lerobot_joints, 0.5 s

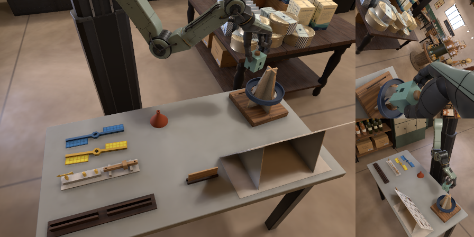R joints -43 27 107 17 -95 -50, 488 464 308, 34 2 -94, -7 100 0, 52, tips 20 20 149, 31 91 150, 8 92 150, -13 51 67. Torso joints 714. Camera 1079 -274 876, -58 35 -74, 51 86 0
{"j1.pos": -43.4, "j2.pos": 26.8, "j3.pos": 106.7, "j4.pos": 17.2, "j5.pos": -95.2, "j6.pos": -50.1, "grip.pos": 45, "thumb_x.pos": 20.1, "thumb_y.pos": 20.3, "thumb_z.pos": 148.6, "index_x.pos": 30.7, "index_y.pos": 91.3, "index_z.pos": 150.1, "middle_x.pos": 8.5, "middle_y.pos": 91.5, "middle_z.pos": 149.9, "ring_x.pos": -13.4, "ring_y.pos": 50.8, "ring_z.pos": 67.5, "t1.pos": 714.4}

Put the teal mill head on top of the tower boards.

{"j1.pos": -47.9, "j2.pos": 36.0, "j3.pos": 93.0, "j4.pos": 5.4, "j5.pos": -87.9, "j6.pos": -38.3, "grip.pos": 32, "thumb_x.pos": 21.8, "thumb_y.pos": 47.1, "thumb_z.pos": 143.1, "index_x.pos": 29.4, "index_y.pos": 77.5, "index_z.pos": 147.9, "middle_x.pos": 8.0, "middle_y.pos": 77.8, "middle_z.pos": 146.5, "ring_x.pos": -13.3, "ring_y.pos": 50.8, "ring_z.pos": 67.4, "t1.pos": 714.4}
